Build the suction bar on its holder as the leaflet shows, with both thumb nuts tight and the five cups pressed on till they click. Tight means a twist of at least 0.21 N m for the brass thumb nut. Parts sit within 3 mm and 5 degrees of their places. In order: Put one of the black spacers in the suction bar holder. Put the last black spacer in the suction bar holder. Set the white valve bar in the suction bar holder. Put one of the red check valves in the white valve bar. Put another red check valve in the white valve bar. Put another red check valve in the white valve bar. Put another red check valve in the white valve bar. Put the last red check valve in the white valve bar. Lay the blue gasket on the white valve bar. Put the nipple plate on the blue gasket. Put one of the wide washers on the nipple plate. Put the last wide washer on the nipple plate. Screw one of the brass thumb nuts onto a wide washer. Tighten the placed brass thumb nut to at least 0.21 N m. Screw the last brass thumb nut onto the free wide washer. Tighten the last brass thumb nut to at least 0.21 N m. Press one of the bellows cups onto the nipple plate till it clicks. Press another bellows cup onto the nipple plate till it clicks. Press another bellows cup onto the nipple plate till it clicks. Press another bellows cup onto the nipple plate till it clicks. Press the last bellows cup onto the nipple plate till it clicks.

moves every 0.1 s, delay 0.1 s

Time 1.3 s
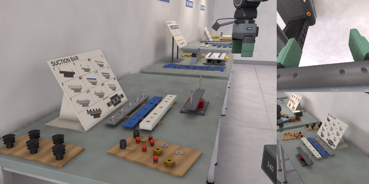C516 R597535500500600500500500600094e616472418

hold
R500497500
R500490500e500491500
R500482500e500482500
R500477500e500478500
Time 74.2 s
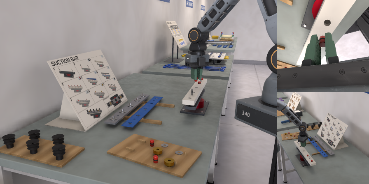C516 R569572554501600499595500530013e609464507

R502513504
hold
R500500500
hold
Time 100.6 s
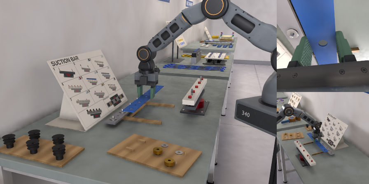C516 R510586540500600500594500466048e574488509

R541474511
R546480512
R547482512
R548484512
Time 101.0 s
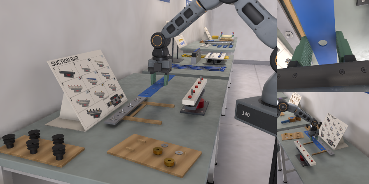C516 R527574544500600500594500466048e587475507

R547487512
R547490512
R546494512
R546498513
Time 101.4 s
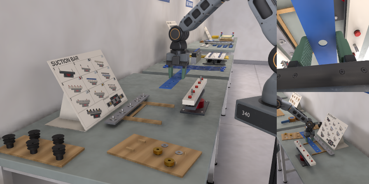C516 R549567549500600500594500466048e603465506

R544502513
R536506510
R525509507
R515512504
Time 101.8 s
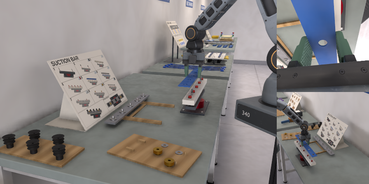C516 R565568554500600500594500466048e609463506

R507513502
R502509501
hold
R500500500
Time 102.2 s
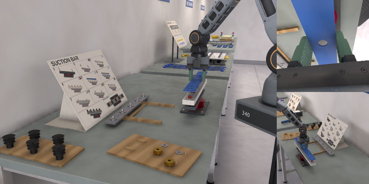C516 R569573555501600500594499466048e609464508

R500500500
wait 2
R500500500
R500502500
R500504500
R500506500
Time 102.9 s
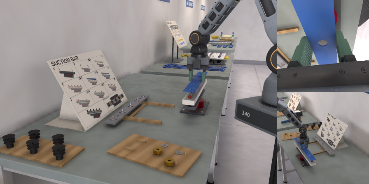C516 R569574555500600500594500466048e608464508

R500506500
R500506500
R500505500
R500505500
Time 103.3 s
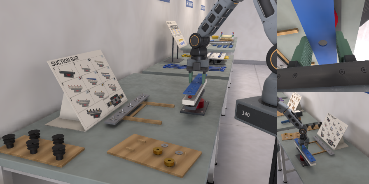C516 R569576555501600500594500466048e607465509

R500505500
R500505500
R500506500
R500506500
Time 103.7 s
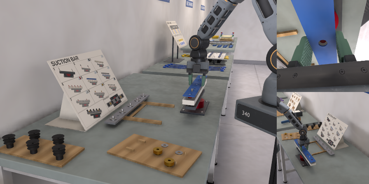C516 R569578555500600500594500466048e606466511

R500505500
R500505500
R501505499
hold
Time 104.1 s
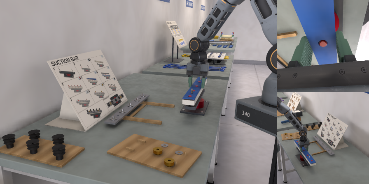C516 R569581555500600500594500466048e605467512

R500500500
hold
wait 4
R500500500500500500514
R500500500500500500512
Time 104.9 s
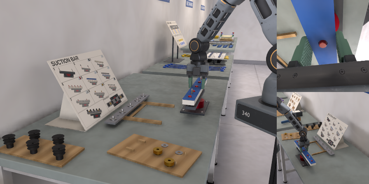C516 R569581555500600500594500466048e605467512

hold
hold
hold
hold
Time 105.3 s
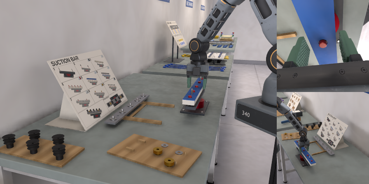C516 R569581555500600500594500466060e605467512

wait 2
R500489500
R498477500500500500506
R489472498
R477475497
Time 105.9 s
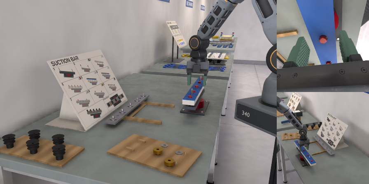C516 R569576555500600500594500466060e607465510

R463486496
R453497494
R449505494
R450507494
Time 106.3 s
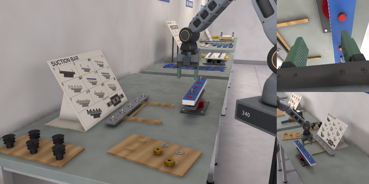C516 R554570553501600500594499466066e602466508

R450509494
R450511494
R451513494
R451515494
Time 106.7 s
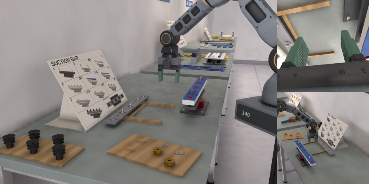C516 R533574551501600500594499466066e589475510

R452515494
R452516494
R452516494
R453517495
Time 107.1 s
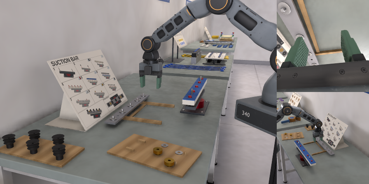C516 R509581548501600500594499466066e572492512

R456521496
R461524496
R476523497
R490519499
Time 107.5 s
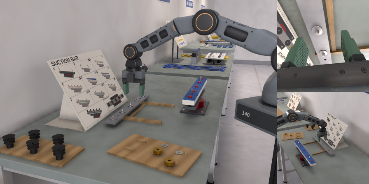C516 R493588546501600500594499466066e564507512

R498511501500501501500
hold
hold
R500500500
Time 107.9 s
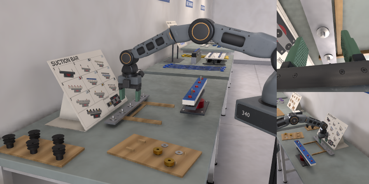C516 R491594545501600500594500465066e562513512

hold
hold
R500507500
R500514500
R500517500
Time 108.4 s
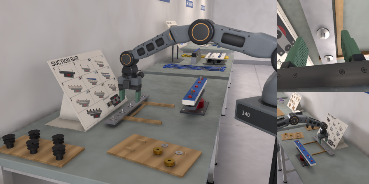C516 R490596545500600500594500465066e562513512

R500515500
R500513500
R500510500
R500506500
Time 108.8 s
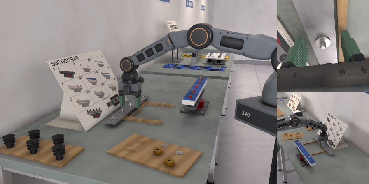C516 R490602545500600500594500465066e561518513

hold
R500500500
R500500500500499500460
R500500500500499500460
R500500500500500500460
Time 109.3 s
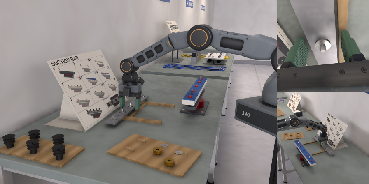C516 R490603545500600500594500466066e561519513

hold
R500500500
R500500500500500500460
R500500500500500500460
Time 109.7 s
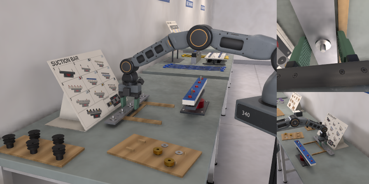C516 R490603545500600500594500466049e561519513

R500500500500500500490
R500500500500500500490
R500500500500500500490
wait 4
R500489500
R500476500
R501462500
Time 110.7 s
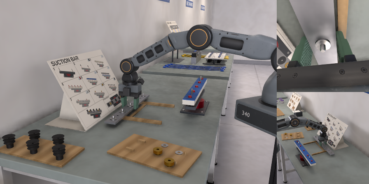C516 R491602545501600500594499466048e561518513

R505455500
R515454501
R527458502
R540468502
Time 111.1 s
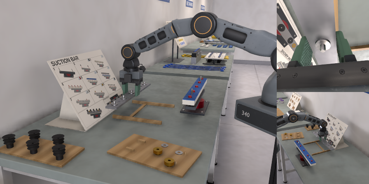C516 R493585546500600500594500466048e565504512

R548477502
R551483503
R552484503
R552485503
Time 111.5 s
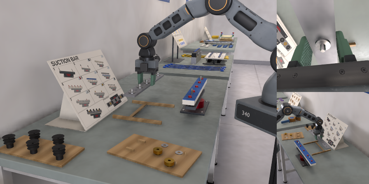C516 R512575547500600500594500466048e578484510

R552485503
R551486503
R552488505
R551491507
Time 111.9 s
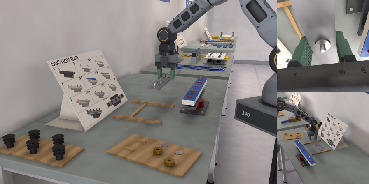C516 R534569548500600500594500466048e593471508

R549494508
R548497510
R545500511
R537504510
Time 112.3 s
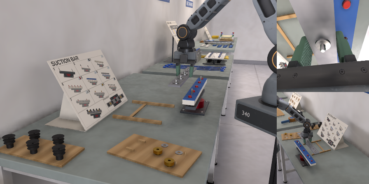C516 R559566552500600500594500466048e607463505

R528507508
R517511506
R508512503
R503508501
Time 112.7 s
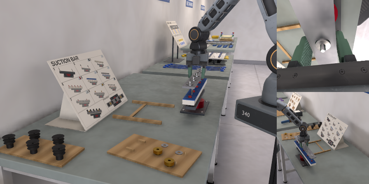C516 R569570555500600500594500466048e610463506

R501502500
R500499500
hold
hold
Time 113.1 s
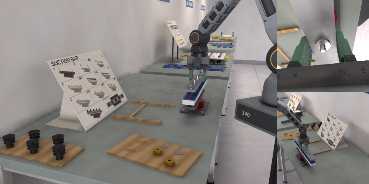C516 R569572555500600500594500466048e609464508

hold
hold
R500501500
R500503500
R500504500
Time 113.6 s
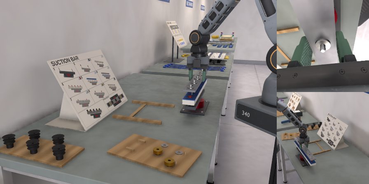C516 R569573555500600500594500466048e609464508

R500504500
R500504500
R500504500
R500504500
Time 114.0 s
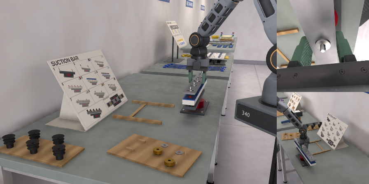C516 R569575555500600500594500466048e608465509

R500504499
R500504499
R500504500
R501504500
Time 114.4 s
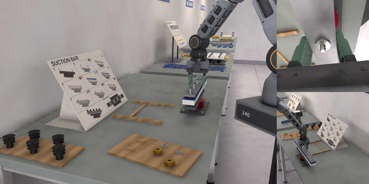C516 R569578555500600500594500466048e606466510

R501504500
R500504500
R500503500
hold
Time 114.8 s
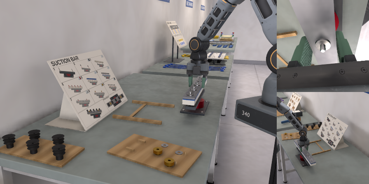C516 R569580555500600500594500466048e605467512

R500498500
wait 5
R500500500500500500514
R500500500500500500512
hold
hold
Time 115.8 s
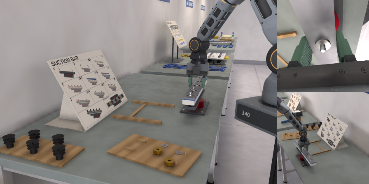C516 R569580555500600500594500466048e605467512

hold
hold
hold
hold
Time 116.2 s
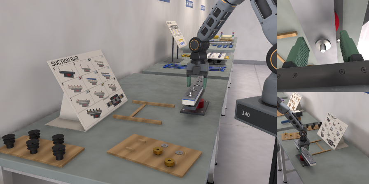C516 R569580555500600500594500466062e605467512

hold
hold
R500488499
R499476497500501500476
R492473483500502500500
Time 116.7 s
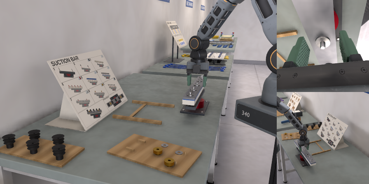C516 R569575555500600500594500465051e608465509

R484480466500503500500
R478489452500505500500
R474496444500506500500
R473500441500506500500
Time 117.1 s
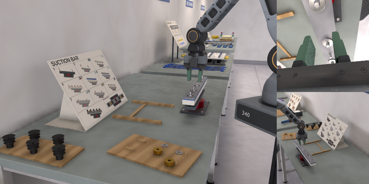C516 R562569539500600500592500460036e609461501

R472501440499506500500
R473501440499506500500
R472501440500506500500
R472501441500506500500
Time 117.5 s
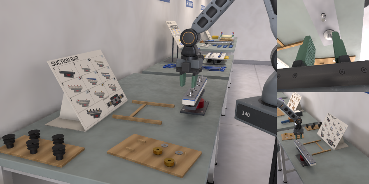C516 R550570514501600501588499452036e607460492

R473503441499507501500
R473507441499507501500
R472512441499506500500
R473519443499506500500
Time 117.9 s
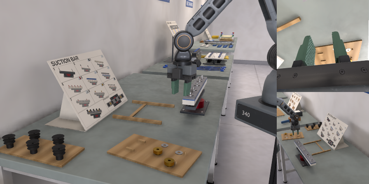C516 R537572485501600501582500443036e598463482

R475524445499506501500
R475530446499506501500
R476534450499506500500
R479537455499506500500
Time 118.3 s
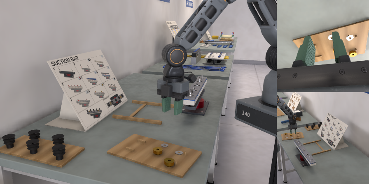C516 R528583465501600501577500436036e587469475

R483536462500505501500
R490530477500503501500
R495524490
R498513498
